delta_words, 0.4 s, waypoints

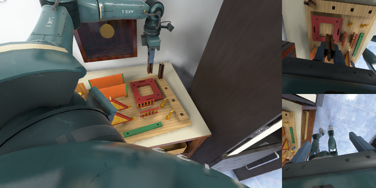R 375 176 29, 0 100 0, 66 0 -75, 110. L 47 372 557, 1 100 1, 16 1 -99, 24. Base. Head 49 49. Camera 630, 0 75 66, 100 0 0

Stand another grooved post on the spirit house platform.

R right 0 tipaway 0 L left 102 up 29 near 20 cw 5 close 23 B500500500
